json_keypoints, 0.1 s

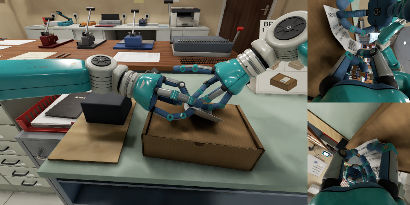R 513 14 846, -2 69 -72, -100 -3 -1, 10, tips 0 -12 123, 33 0 120, 0 12 123, -95 0 108. L 435 26 868, 3 -97 -24, 66 -16 74, 3, tips 0 4 120, -17 0 87, 0 -12 122, -53 0 123. Base. Head 17 33. Camera 160 26 1049, 80 24 -55, 29 -96 0
{"right": {"points": [514.6, -69.0, 932.8, 527.6, 14.3, 846.0, 497.8, 13.3, 845.8], "thumb": [0.0, -11.7, 123.1], "index": [32.6, 0.0, 120.1], "middle": [0.0, 11.6, 122.9], "ring": [-95.5, 0.0, 108.3]}, "left": {"points": [432.1, 142.9, 896.6, 442.6, 24.5, 876.4, 427.8, 28.2, 859.9], "thumb": [0.0, 4.1, 119.6], "index": [-16.7, 0.0, 86.8], "middle": [0.0, -11.8, 122.4], "ring": [-53.1, 0.0, 123.1]}, "base": [0.0, 0.0, 0.000], "head": [0.297, 0.581]}

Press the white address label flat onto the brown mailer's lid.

{"right": {"points": [514.7, -70.5, 919.0, 526.6, 14.5, 833.8, 496.8, 13.5, 833.8], "thumb": [0.0, -12.4, 122.9], "index": [51.9, 0.0, 121.4], "middle": [0.0, 11.0, 123.7], "ring": [-95.3, 0.0, 108.5]}, "left": {"points": [433.8, 143.1, 895.9, 446.1, 24.3, 877.7, 427.6, 28.8, 857.1], "thumb": [0.0, 4.6, 119.9], "index": [-16.6, 0.0, 87.1], "middle": [0.0, -19.8, 121.4], "ring": [-53.1, 0.0, 123.0]}}
